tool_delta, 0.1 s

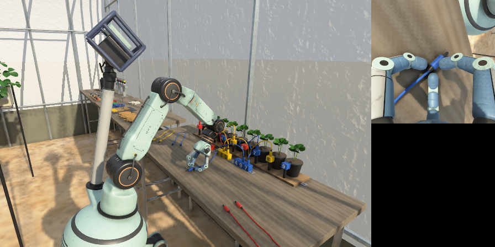R 31 552 1007, -47 82 -33, -83 -29 47, 22, tips 0 -19 133, 17 10 133, -16 10 132. Base. Camera 561, 0 30 96, 100 1 0

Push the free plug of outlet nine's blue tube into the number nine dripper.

R500500501501501500492t500504500i495497500m504498500 B500500500
